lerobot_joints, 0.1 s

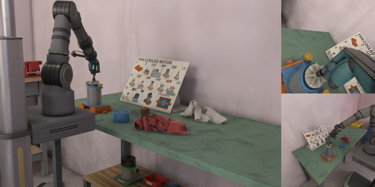R joints -26 11 13 112 -28 23 37, 436 278 188, 0 1 -100, 91 40 1, 0, tips 18 37 67, 15 37 103, 5 36 63. Torso joints 592. Base. Camera -620 -1223 463, 67 72 -20, 73 -68 1
{"j1.pos": -25.6, "j2.pos": 10.8, "j3.pos": 13.3, "j4.pos": 112.1, "j5.pos": -28.0, "j6.pos": 23.2, "j7.pos": 36.6, "grip.pos": 0, "thumb_x.pos": 17.9, "thumb_y.pos": 37.1, "thumb_z.pos": 67.3, "index_x.pos": 15.2, "index_y.pos": 37.0, "index_z.pos": 103.3, "middle_x.pos": 4.9, "middle_y.pos": 36.5, "middle_z.pos": 62.6, "t1.pos": 592.4, "forward.pos": 0.0, "left.pos": 0.0, "turn_left.pos": 0.0}

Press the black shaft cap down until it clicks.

{"j1.pos": -26.7, "j2.pos": 12.2, "j3.pos": 12.3, "j4.pos": 113.1, "j5.pos": -30.5, "j6.pos": 21.9, "j7.pos": 39.2, "grip.pos": 0, "thumb_x.pos": 18.2, "thumb_y.pos": 37.0, "thumb_z.pos": 67.4, "index_x.pos": 14.7, "index_y.pos": 40.0, "index_z.pos": 105.1, "middle_x.pos": 4.9, "middle_y.pos": 36.5, "middle_z.pos": 62.4, "t1.pos": 591.6, "forward.pos": 0.1, "left.pos": -0.1, "turn_left.pos": 0.0}
